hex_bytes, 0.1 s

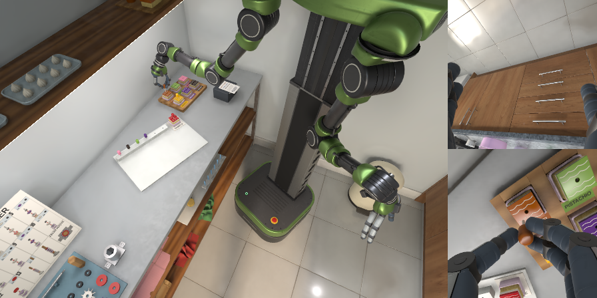R -393 994 1209, 0 100 4, 86 -2 51, 6, tips 0 -12 145, 12 12 147, -12 11 147. L 532 904 301, 9 90 -42, 84 16 52, 126, tips 0 75 145, 12 -74 147, -12 -74 147. Base. Camera 1119, -2 81 59, 100 3 0

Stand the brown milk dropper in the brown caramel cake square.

807802805800800800FFF800800800800800800800800800800800800800800800000800800800800800800800800800800800800
